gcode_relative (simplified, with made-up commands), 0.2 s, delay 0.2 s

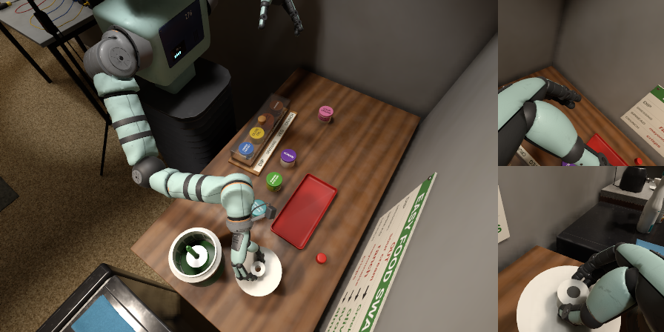R 608 -450 107, 60 -3 -80, -4 -100 1, 28, tips 13 18 104, 18 60 105, 3 59 105. L 432 -30 452, 57 -65 -51, -57 -76 32, 81, tips 13 10 103, 18 -89 104, 3 -89 105. Camera 667 -538 778, -29 43 -86, 86 51 -4

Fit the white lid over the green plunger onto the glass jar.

T1 G91 G1 X-21.5 Y-7.0 Z36.8 A-0.3 B0.3 C6.5 S13.6
